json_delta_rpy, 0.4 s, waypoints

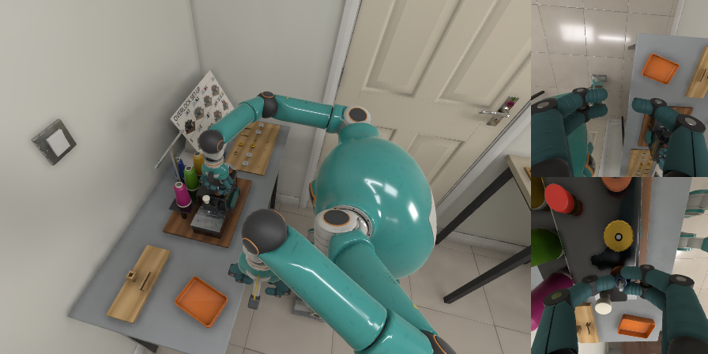R 495 88 157, 1 0 -100, -100 -8 -1, 6, tips 0 -13 129, 12 10 130, -12 11 130. L 233 411 313, 1 0 -100, 100 8 1, 30, tips 0 24 129, 12 -23 131, -12 -23 131. Base. Camera 179 618 918, 17 -64 -75, -95 -30 4

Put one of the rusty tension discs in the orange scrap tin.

{"right": {"position": {"x": -0.1, "y": 0.2, "z": 13.3}, "grip": 0.00, "thumb": {"thumb_x": 0.0, "thumb_y": 6.4, "thumb_z": -3.1}, "index": {"index_x": 0.0, "index_y": -4.0, "index_z": -1.5}, "middle": {"middle_x": 0.0, "middle_y": -4.8, "middle_z": -1.8}}, "left": {"position": {"x": 35.1, "y": -44.4, "z": -3.8}, "grip": 0.23, "thumb": {"thumb_x": 0.0, "thumb_y": -0.2, "thumb_z": -0.1}, "index": {"index_x": 0.0, "index_y": 0.1, "index_z": 0.1}, "middle": {"middle_x": 0.0, "middle_y": 0.1, "middle_z": 0.1}}}
